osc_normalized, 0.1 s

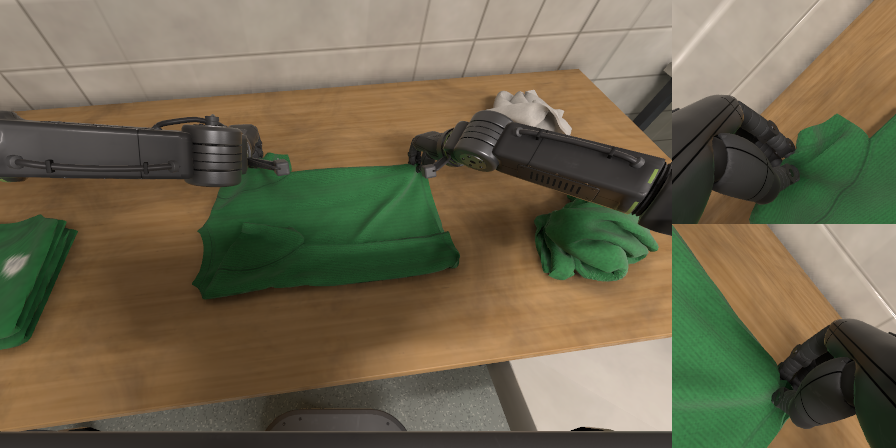R 606 -171 843, 11 2 -99, 93 36 11, 0, tips 11 41 101, 18 49 106, 3 49 106, -10 42 102, -23 44 92. L 554 146 912, 24 3 -97, -97 -6 -24, 0, tips 12 -39 102, 19 -49 106, 4 -48 105, -10 -41 102, -24 -43 92. Base. Head 0 55. Camera 127 0 1334, 57 0 -82, 0 -100 0

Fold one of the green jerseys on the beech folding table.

[-0.043, -0.009, 0.019, 0.010, -0.048, -0.027, 1.00, 0.000, 0.000, 0.000, 0.000, 0.000, 0.000, 0.000, 0.000, 0.000, 0.000, 0.000, 0.000, 0.000, 0.000, 0.000, -0.056, -0.010, 0.009, 0.006, -0.001, -0.010, 1.00, 0.000, 0.000, 0.000, 0.000, 0.000, 0.000, 0.000, 0.000, 0.000, 0.000, 0.000, 0.000, 0.000, 0.000, 0.000, 0.000, 0.000, 0.000, 0.000, 0.000]
